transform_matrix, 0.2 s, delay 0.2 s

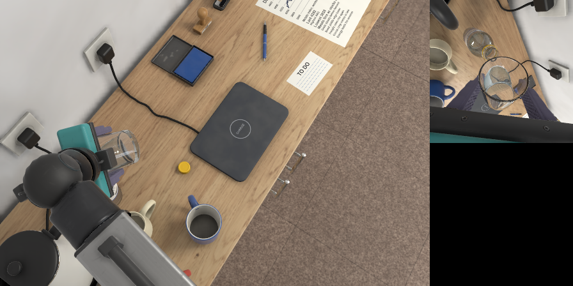R 710 337 227, 45 -13 -88, 89 9 45, 77. Camera 406 203 978, 35 -9 -93, -20 -98 2
matrix: -0.016 0.891 0.454 0.710 0.987 0.086 -0.134 0.337 -0.159 0.446 -0.881 0.227; gripper: 0.077

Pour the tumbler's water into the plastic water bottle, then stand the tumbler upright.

matrix: -0.011 0.878 0.478 0.710 0.972 0.121 -0.200 0.337 -0.234 0.462 -0.855 0.230; gripper: 0.067
